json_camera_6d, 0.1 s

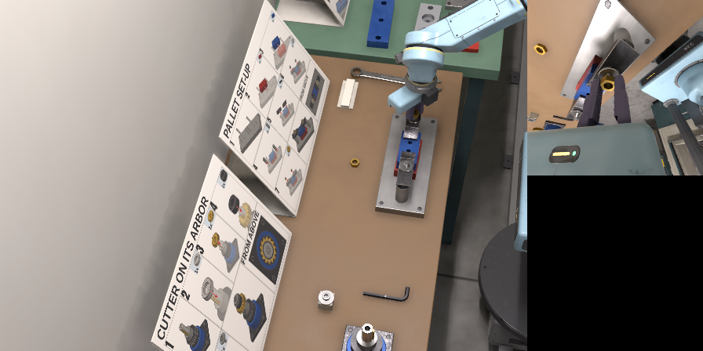R 353 -152 1934, 8 58 81, 82 -50 29, 18. Base. Camera 1617, -7 -58 -81
{"arm": {"position": [0.353, -0.152, 1.934], "rotation": [-0.574, -0.638, 0.513, 0.815, -0.503, 0.286], "gripper": 0.018}, "base": [0.000, 0.000, 0.000]}

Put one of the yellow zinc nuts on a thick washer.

{"arm": {"position": [0.355, -0.147, 1.933], "rotation": [-0.210, -0.783, 0.586, 0.975, -0.214, 0.063], "gripper": 0.000}, "base": [0.000, 0.000, 0.000]}
